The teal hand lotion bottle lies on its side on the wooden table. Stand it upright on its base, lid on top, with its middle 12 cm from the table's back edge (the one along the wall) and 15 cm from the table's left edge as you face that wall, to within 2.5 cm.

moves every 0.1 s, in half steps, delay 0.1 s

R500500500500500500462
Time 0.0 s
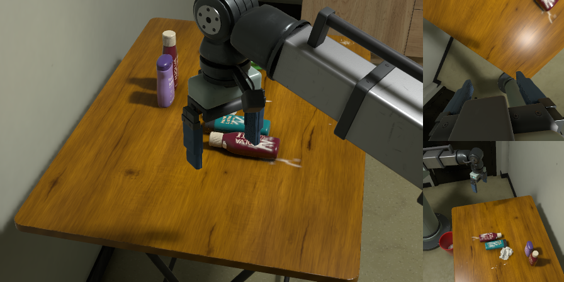C536 R505645439500600500583500556094e524594424

R500502511
R500504530499502498500
R498506554499500496500
R497508575498498494500
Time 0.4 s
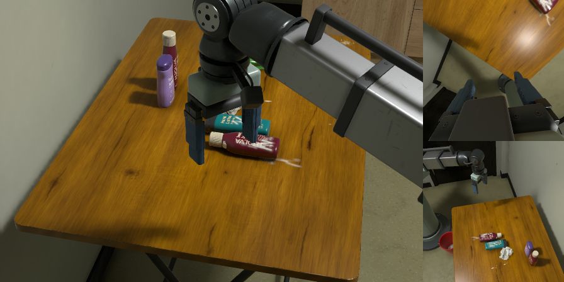C536 R505646443501600500583499555082e524594427

R497512592499490492500
R498516601499482492500
R497520605499476490500
R497522605498474488500
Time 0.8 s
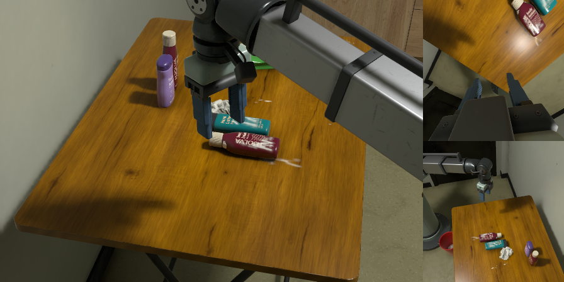C536 R505649463506600499578496563056e519596444

R496522603496472489500
R498524603496472489500
R498526603496472489500
R498528603493470487500
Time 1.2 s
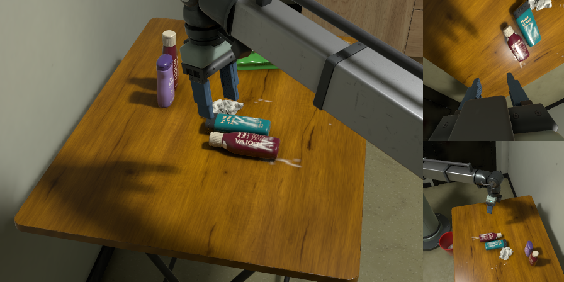C536 R504654484515599498563492577056e513600465

R499530598492468488500
R499532598492468488500
R501534591490468489500
R500536583490468489500
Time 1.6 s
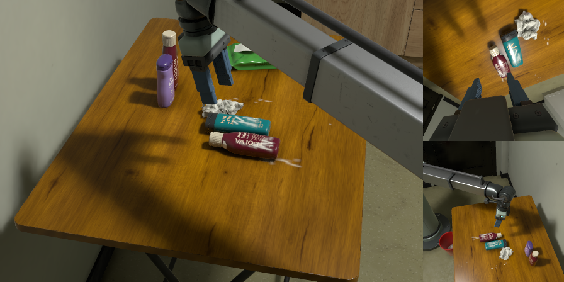C536 R504660505524597496543493590056e507606486

R503536575490468491500
R506538564488472491500
R505538551491480493500
R505532537494490496500
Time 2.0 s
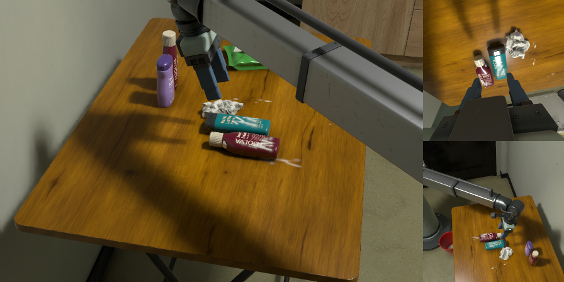C536 R504668520532595494523498597056e502614502

R505520520497496497500
hold
hold
R500500500
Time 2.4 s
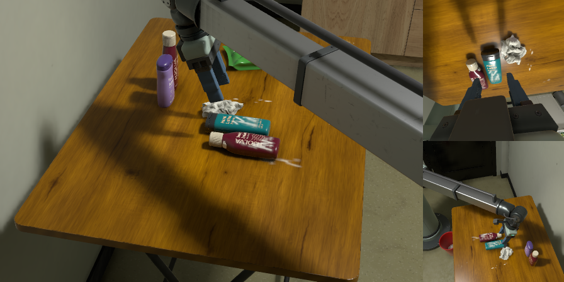C536 R505672524534594493520500598056e501619508

hold
R502510499
R508526497500502500500
R514546497
R518558498500504500500
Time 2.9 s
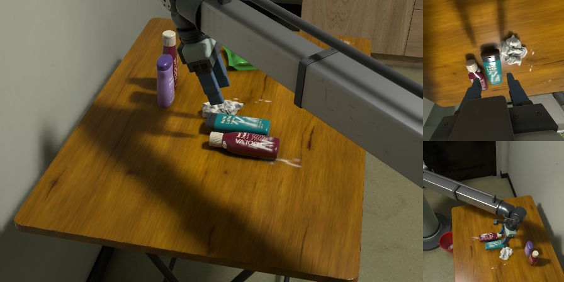C536 R506674524534594493520500598056e501621508

R518560496
R514552497
R509542497
R508534499
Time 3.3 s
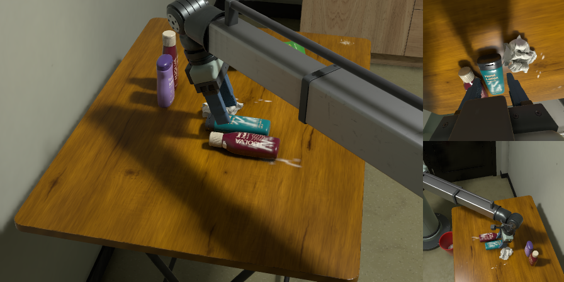C536 R509686523534594492522500598056e505632507

R506526498
R506522498
R504514499
hold
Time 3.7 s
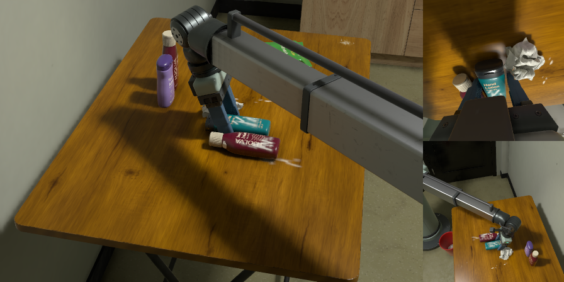C536 R510692523534594492522500598056e506637507

R500502500500500500496
hold
hold
R500500500500500500496
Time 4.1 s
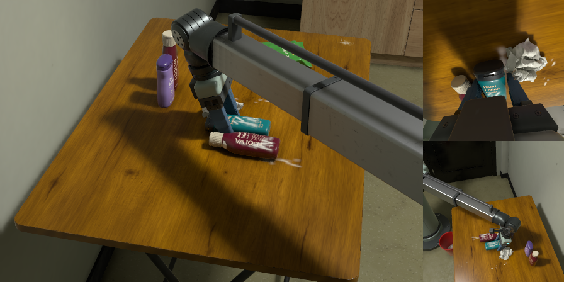C536 R511693522534594492522500598052e506638507

hold
R500500500500500500496
hold
hold
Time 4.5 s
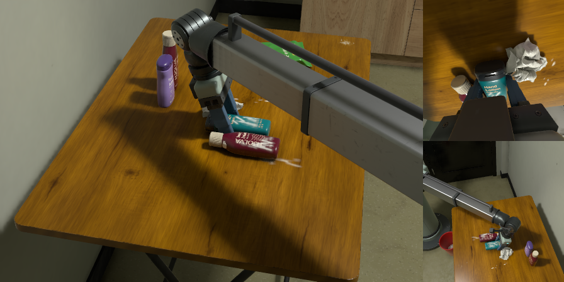C536 R511693522534594492522500598050e506638507

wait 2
R498480501
R497458499501500504500
R492438494506498511500
R484428491511496519500
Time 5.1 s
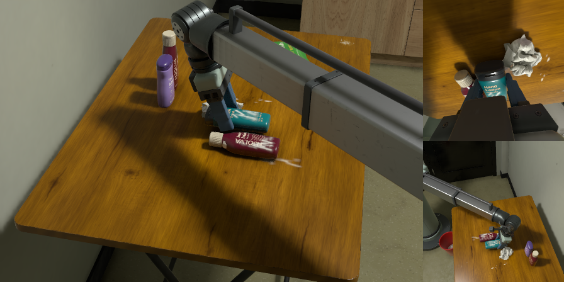C536 R510686522531595494522499598050e507631506

R476430485514494527500
R474438482513492531500
R474448480512492534500
R472454480513492536500
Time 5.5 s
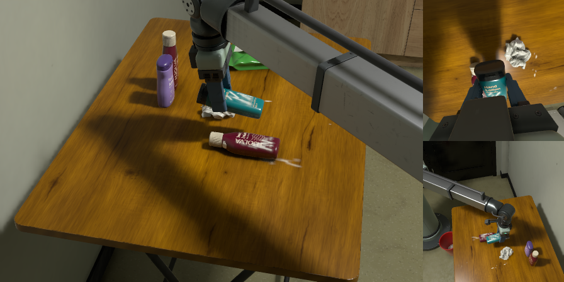C536 R505674519513599503518495598050e512620499

R469458477515494535500
R468460475515494535500
R465462472513494536500
R462466471511494536500
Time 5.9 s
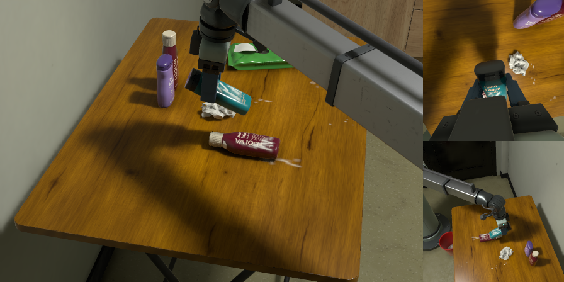C536 R499665514487598513515489598050e520611489

R455470469511496536500
R453472468513496536500
R449474465511496536500
R446478462509496537500
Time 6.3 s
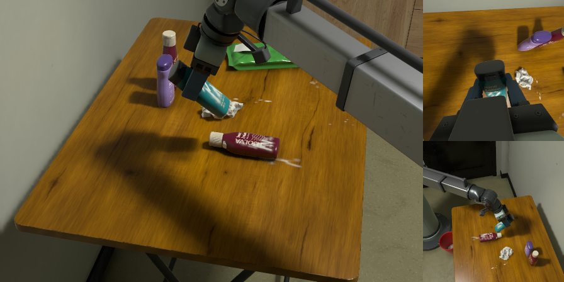C536 R488658507459589521516485598050e527610475

R444484461509498537500
R442486461508500535500
R439490460506500536500
R437496461505502537500
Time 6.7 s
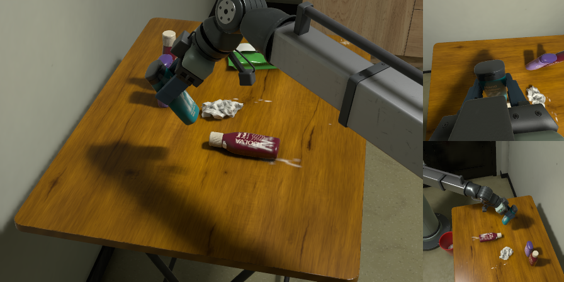C536 R477655500439576525519483597050e528613468

R440502462503504537500
R438504463503506539500
R441510466501508538500
R447514470500512536500
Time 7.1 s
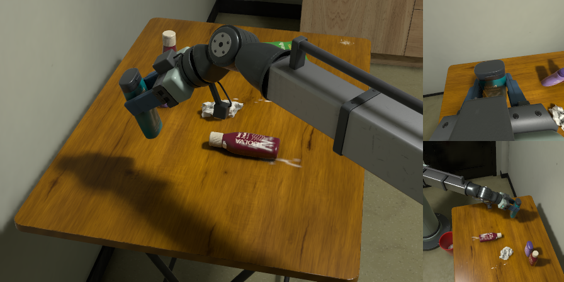C536 R464656492422556529526487596050e526623458

R452522473497514533500
R449530471496516531500
R451546477495512523500
R457560479496508514500
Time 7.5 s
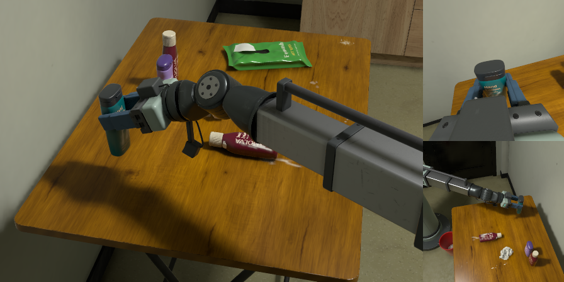C536 R454661486415538536538497593050e522636449

R473556489
R487542494499502503500
R500522500
R502506499
